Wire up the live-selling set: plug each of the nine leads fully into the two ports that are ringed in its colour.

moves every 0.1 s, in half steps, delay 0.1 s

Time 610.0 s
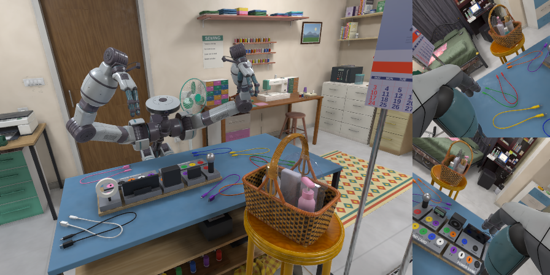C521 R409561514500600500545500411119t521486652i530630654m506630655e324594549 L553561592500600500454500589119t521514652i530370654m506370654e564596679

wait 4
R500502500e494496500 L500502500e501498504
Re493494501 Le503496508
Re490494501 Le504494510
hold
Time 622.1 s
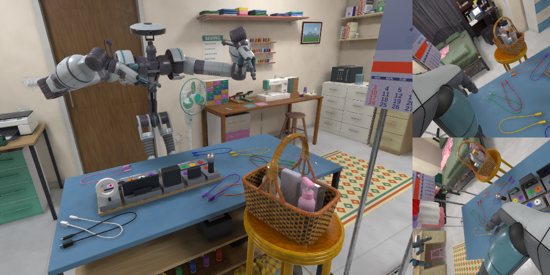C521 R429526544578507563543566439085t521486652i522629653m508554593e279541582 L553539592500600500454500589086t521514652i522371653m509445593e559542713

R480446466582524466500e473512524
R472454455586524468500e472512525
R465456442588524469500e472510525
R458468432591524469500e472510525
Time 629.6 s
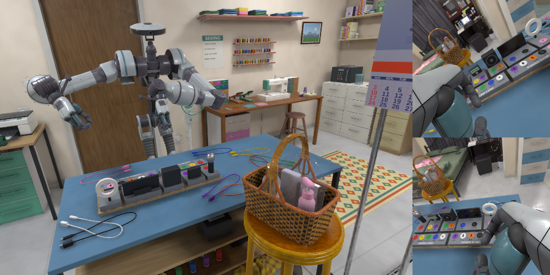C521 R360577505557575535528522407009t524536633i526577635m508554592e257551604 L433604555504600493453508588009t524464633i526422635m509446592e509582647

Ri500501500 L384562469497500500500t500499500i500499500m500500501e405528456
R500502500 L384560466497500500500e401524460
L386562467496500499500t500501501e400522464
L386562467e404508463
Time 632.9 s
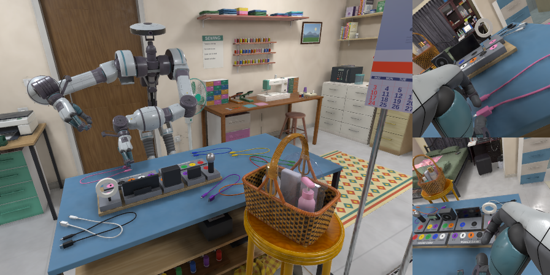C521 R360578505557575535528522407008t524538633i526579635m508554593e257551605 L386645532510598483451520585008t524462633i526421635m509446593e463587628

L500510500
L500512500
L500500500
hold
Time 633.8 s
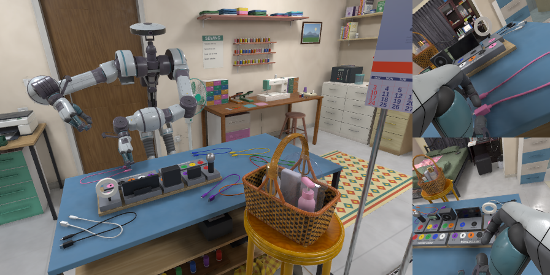C521 R360578505557575535528522407008t524538633i526579635m508554593e257551605 L386646532510598483451519585009t524462633i526421635m509446593e463588628

Lt500496500i500505500
Lt500495500
Li501505500
Lt500497500i501505500
Lt500498500i501505500
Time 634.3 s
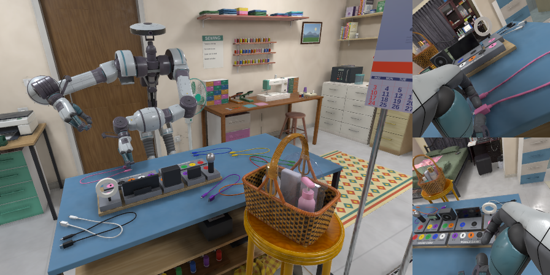C521 R360578505557575535528522407008t524538633i526579635m508554593e257551605 L386647532510598483451520585002t524458633i527426635m509446593e463588628

Lt500497500i500502500
Lt500500499i500501499m500500499
L500502500t500498498i500503498m500500496
hold
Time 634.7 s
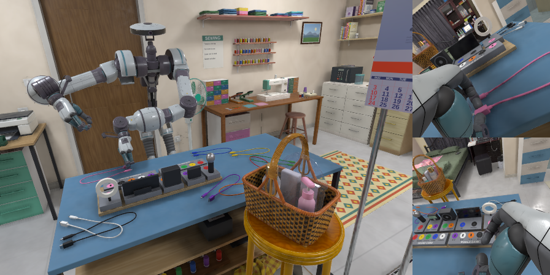C521 R360578505557575535528522407008t524538633i526579635m508554593e257551605 L386646532510598483451520585000t524457633i527428636m509446593e463588628

L501504499t501497499i501504499m500500496
Lm500500496
Lm500500496
L500504500m500500496
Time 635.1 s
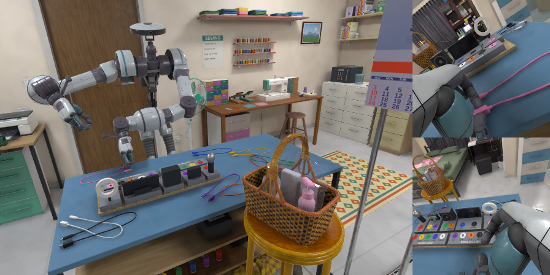C521 R360578505557575535528522407008t524538633i526579635m508554593e257551605 L386647532510598483451520585000t524457633i527430635m509446588e463588628

Lm500500496
hold
Lm500499497
L500502500
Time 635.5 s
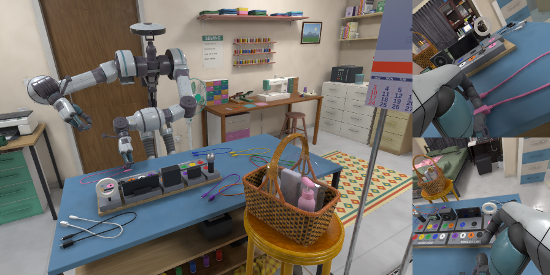C521 R360578505557575535528522407008t524538633i526579635m508554593e257551605 L386647532510598483451520585000t524457633i528430635m509446583e463588628

hold
hold
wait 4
R501502501503504503500 L500484500t501496499i500504498
R504504501506508506500 L500464497501500501500t501494498i501505497m500500499
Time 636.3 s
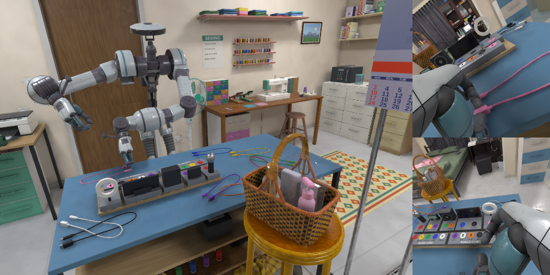C521 R360578505557575535528522407008t524538633i526579635m508554593e257551605 L386647532510598483451519585000t524457633i528430635m509445581e463588628

R508506506508512509500 L497434489500502506500m500500498
R511508509514518511500 L494416480500504514500t501494498i501506498e520470486
R514512511518522513500 L494408472499508535500m500499498e550460490
R516512510520524514500 L494412469498512555500e581446493
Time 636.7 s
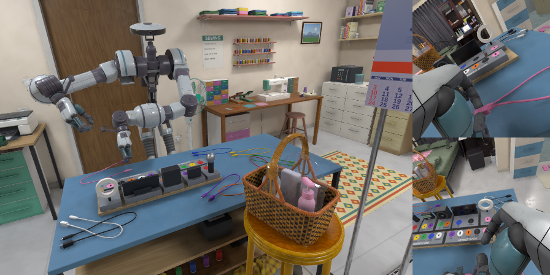C521 R362579506556576535519529406008t524538633i526579635m508554593e258551604 L385635530505598483451517585000t524457633i528430635m509445580e465584626

R516514510521524513500 L496414465498514566500e591452503
R517516509523524511500 L496416465501514569500e576482517
R517520511521522510500 L494418463501514569500e557512528
R520524514518518507500 L492420463501514569500e541526530
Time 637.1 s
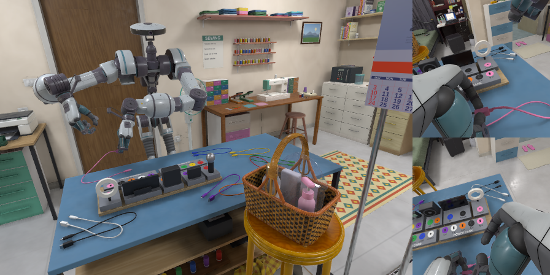C521 R365581508556575536500544410008t524538633i526579635m508554593e261552600 L382618523465592484455499589000t524457633i527430636m509444579e480576627

R524528516511510506500 L492426466500514562500e527526524
R527530516 L494440472500510554500e514524520
R524524513 L496458479500506540500e506518514
R514516509500500500500 L497474486500504525500
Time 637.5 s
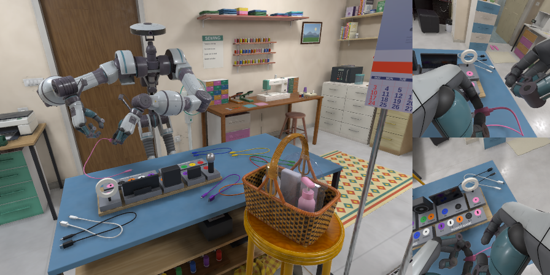C521 R369587511556574538490551415008t524538633i526579635m508554593e264555598 L379602517429570489467481593000t524457633i527430636m509444579e486580631

R506510506 L497490494500502514500
L499496499
hold
hold
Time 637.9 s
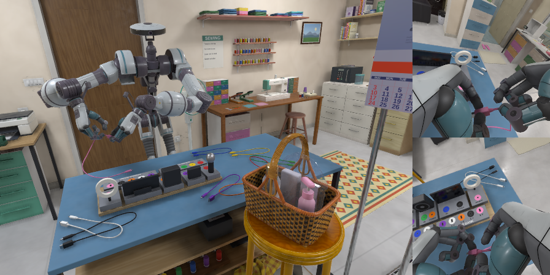C521 R372589513556574538490551415008t524538633i526579635m508554593e264556598 L378598515421561491472478593000t524457633i527430636m509444579e486582632

hold
hold
hold
hold
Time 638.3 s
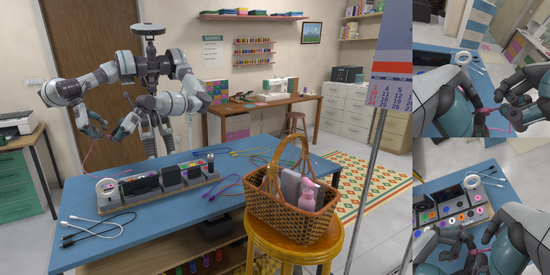C521 R372589513556574538490551415008t524538633i526579635m508554593e264556598 L378598515421560490472478593000t524457633i527430636m509444579e486582632

R500500500499502499500
R499504501500506494500
R497508503501512490500
R497512503501518484500
